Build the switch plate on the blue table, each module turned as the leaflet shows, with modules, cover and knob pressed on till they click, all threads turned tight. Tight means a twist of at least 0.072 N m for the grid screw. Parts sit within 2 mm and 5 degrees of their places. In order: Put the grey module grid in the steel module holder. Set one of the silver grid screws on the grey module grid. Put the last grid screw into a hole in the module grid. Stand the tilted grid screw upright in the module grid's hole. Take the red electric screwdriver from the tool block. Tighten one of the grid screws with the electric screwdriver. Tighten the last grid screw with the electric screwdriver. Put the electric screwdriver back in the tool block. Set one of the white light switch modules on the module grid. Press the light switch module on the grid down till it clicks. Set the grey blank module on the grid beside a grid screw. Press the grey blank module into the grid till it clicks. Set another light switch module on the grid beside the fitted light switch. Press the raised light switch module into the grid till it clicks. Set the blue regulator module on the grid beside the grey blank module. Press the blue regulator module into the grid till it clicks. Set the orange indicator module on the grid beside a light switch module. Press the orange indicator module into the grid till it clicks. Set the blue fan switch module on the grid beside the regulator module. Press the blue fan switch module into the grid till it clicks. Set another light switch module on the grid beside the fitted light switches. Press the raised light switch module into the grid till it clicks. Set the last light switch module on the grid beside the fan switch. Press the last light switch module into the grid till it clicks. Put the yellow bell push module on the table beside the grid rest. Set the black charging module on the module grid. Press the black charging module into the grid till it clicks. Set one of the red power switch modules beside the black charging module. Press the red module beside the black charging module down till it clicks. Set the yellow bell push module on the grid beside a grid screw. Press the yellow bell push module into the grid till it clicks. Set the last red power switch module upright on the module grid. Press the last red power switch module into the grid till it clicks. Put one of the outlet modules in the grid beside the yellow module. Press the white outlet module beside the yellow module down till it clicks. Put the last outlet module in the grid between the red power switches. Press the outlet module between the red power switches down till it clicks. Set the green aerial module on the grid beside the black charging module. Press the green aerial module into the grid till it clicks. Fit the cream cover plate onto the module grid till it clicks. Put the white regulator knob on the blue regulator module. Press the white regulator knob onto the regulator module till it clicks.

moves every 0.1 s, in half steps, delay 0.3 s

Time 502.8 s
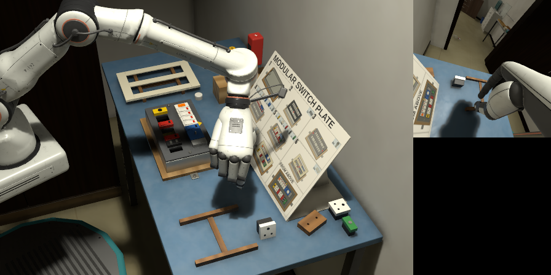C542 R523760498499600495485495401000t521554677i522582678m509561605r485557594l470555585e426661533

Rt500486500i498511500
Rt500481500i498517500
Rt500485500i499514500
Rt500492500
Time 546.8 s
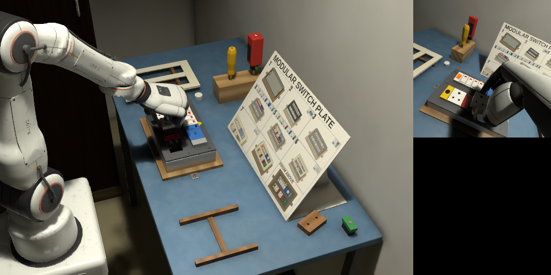C542 R472763559495597523595498531023t521536677i521597678m509564589r485561579l469560572e409631464

R500502497
hold
hold
hold
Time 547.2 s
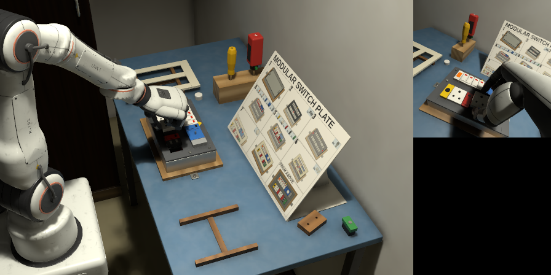C542 R471764559495597523595498531023t521536677i521597678m509564589r485561579l469560572e409632465

R501500498
R501502498
R500506497
R500508497
R498510499
R500512500
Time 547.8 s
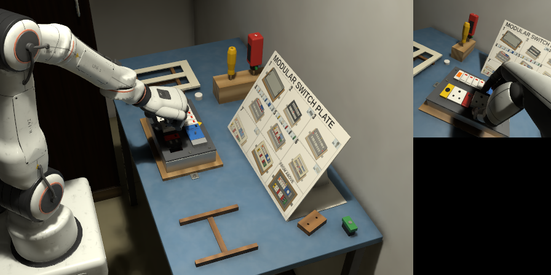C542 R472765559495597523595498531023t521536677i521597678m509564589r485561579l469560572e410632465

R501512498
R500510497
R500506497
hold
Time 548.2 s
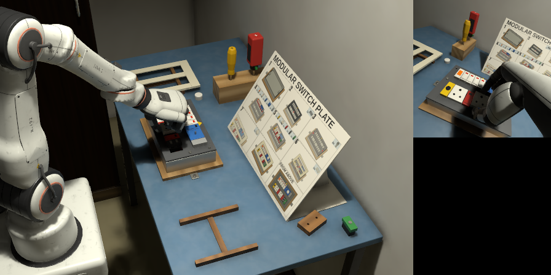C542 R471768560495597523595498531023t521536677i521597678m509564589r485561579l469560572e411632468

hold
hold
R500496497t500508498i501492499
Rt501500500i500499500
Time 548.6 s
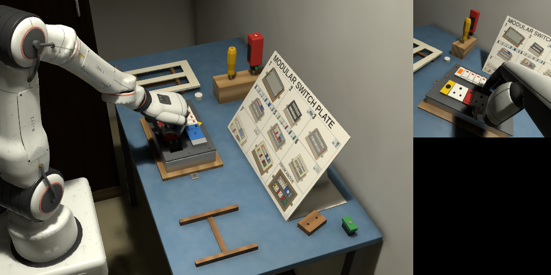C542 R471769559495597523595498531023t521536677i521597678m509564589r485561579l469560572e411632469

R500496497t500499500i500501500
R501492498t500498500i500501500
R501478498t500498500i500502500
R498468496t500498500i500503500
R487472491496500502500t500491500i500509500m500498506r500498505l501497503
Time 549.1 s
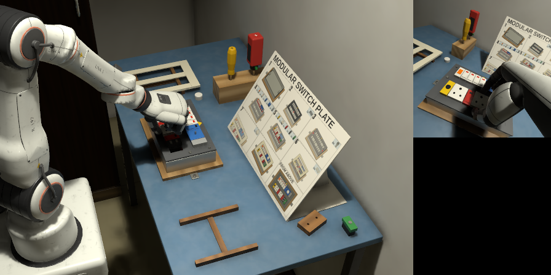C542 R471768559495597523595497531026t521534677i521599678m509564589r485561579l469560572e411632468

R475484487491500506500m500497510l500498504
R463492483486498509500m500497511r500497510l501497508
R455498480483496510500m500500509r500500506l501499504
R466510485487498508500m499501506r500500505l501500502
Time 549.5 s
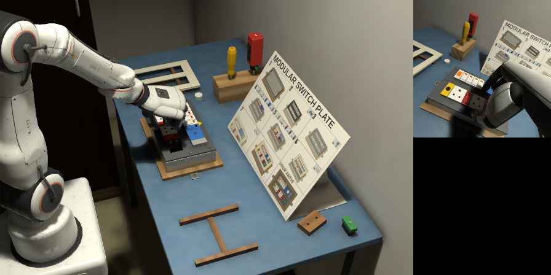C542 R469763558494598520595500530036t521527677i521607678m509562594r486559583l469558575e408631463

R483522493494498505500m499501504r500500503l501500502
R495526496r500500503l500500502
R500522497r500500503l500500502
R498516496m500500501r500499502l500500502
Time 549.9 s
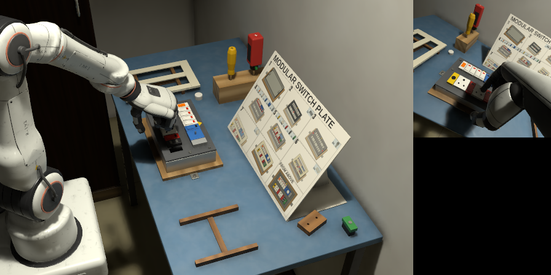C542 R462765555489599512595507531039t521525677i521608678m509562604r486558590l469557580e407631462

Ri501501501l501500502
Ri501502501r500499501
Rl501499501
R497510498t500501500i500501501l500499501
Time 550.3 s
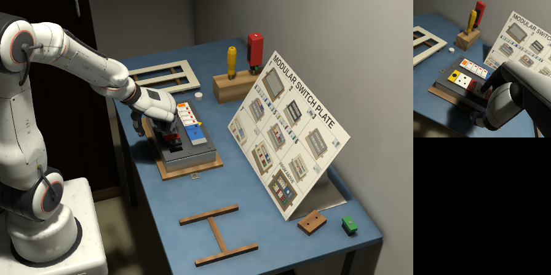C542 R462766555490599512595506531038t521524677i521607678m508562605r486558593l469556583e408631463

R497498498
R500484497
R502474497
R504468495
R508464489i500499499
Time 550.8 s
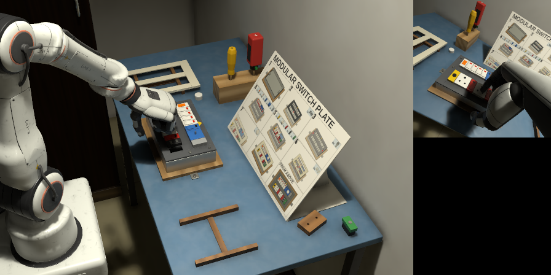C542 R462766555489599511595507531039t521525677i521608679m508562605r486557594l469555584e407631462

R517458480
R533454462500496500500
R545456449498492499500
R548462444498488496500
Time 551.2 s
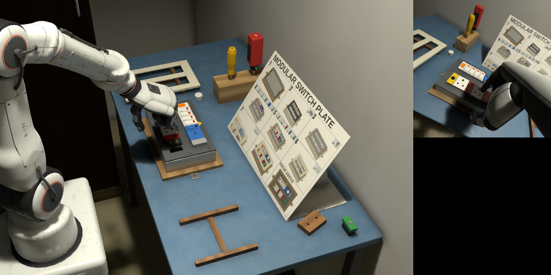C542 R463759553489599512595507531038t521525677i522607678m508562605r486557594l469555584e404631455

R548468444499482492500
R547470445499480492500
R544474450497482493500
R541480453497482493500
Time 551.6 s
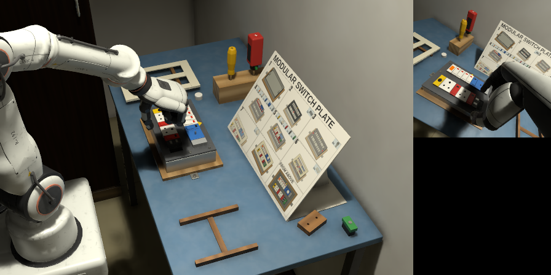C542 R473750543490599511592506538038t521525677i522607678m508562605r486557594l469555584e398631447

R539484457499484492500
R539486457499484492500
R539488454497484493500
R540492452497484493500
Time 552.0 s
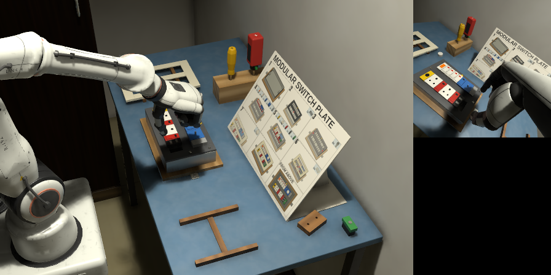C542 R482745532493599509586501551038t521525677i522607678m508562605r486557594l469555584e393632445

R539494454497484493500
R540494452497484493500
R544494450499484492500
R546496447499482492500
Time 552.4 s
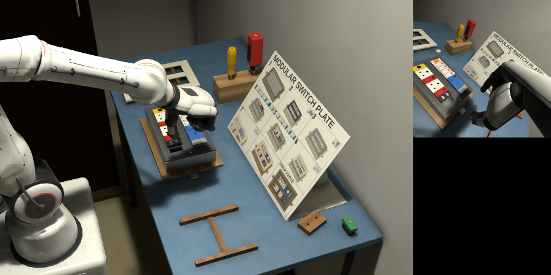C542 R491743523497600507579498561038t521525677i522607678m508562605r486557594l469555584e392632447

R546496444497480493500
R555496434497478490500
R565496424497474490500
R573498420497472490500
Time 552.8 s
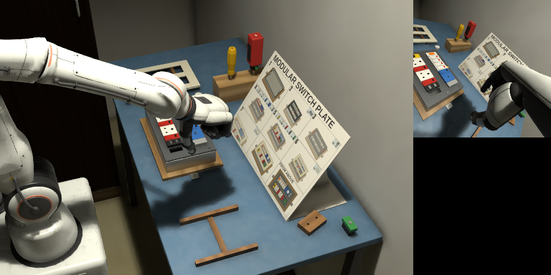C542 R501741512502600507570494571038t521525677i522607678m508562605r486557594l469555584e395631451

R580500414497470488500
R582506414497470488500
R583512417497470488500
R585518421497470488500
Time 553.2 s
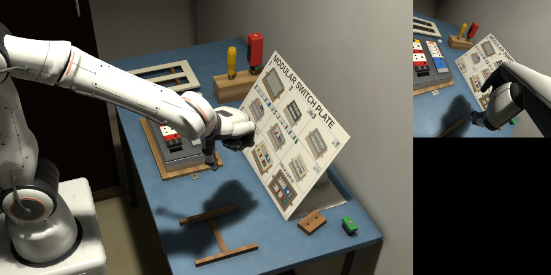C542 R516740496508599507554490584038t521525677i522607678m508562605r486557594l469555584e409631453

R586522426497470488500
R591524430497470488500
R595524438497470488500
R598522447497470488500
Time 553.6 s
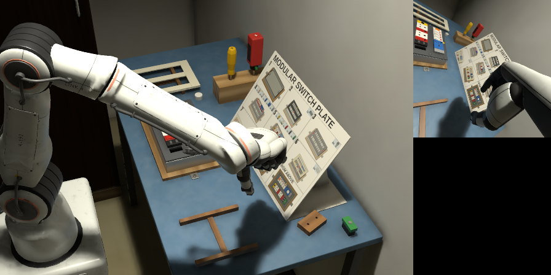C542 R535743478516598508532487594038t521525677i522607678m508562605r486557594l469555584e432636449

R600520454497472488500
R601520467497472488500
R598520485497474488500
R589522500498476489500
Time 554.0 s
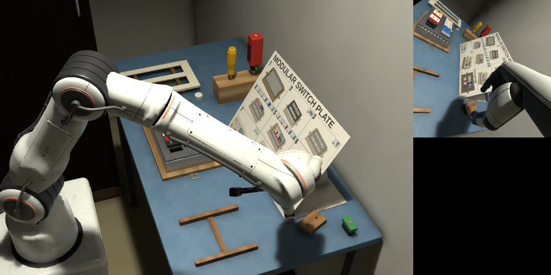C542 R557748465522597511507487599038t521525677i522607678m508562605r486557594l469555584e456649442

R579526513498478489500
R571532525498480489500
R564534527498480489500
R556540526498482489500
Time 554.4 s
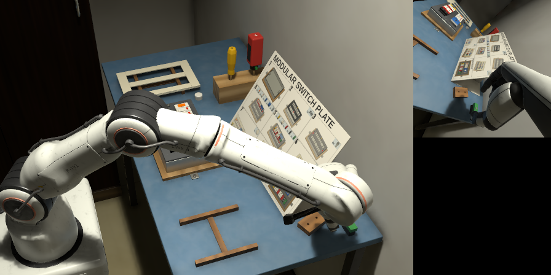C542 R578754462525595515486488598038t521525677i522607678m508562605r486557594l469555584e475669439

R544544525498484489500
R528540523499490492500
R518536520501494496500
R510528517
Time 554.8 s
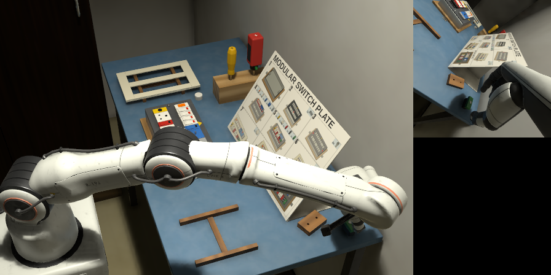C542 R591763468529594519471490595038t521525677i522607678m508562605r486557594l469555584e487692441

R505520511
R501506506500502497500
hold
hold
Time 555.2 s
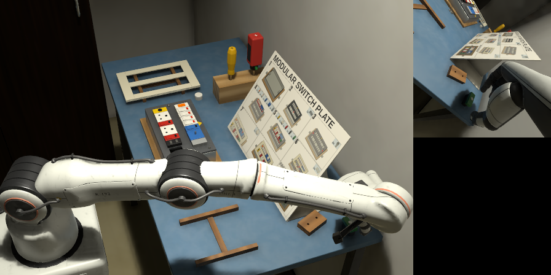C542 R595770472530593520466491594038t521525677i522607678m508562605r486557594l469555584e490702442

hold
hold
hold
hold
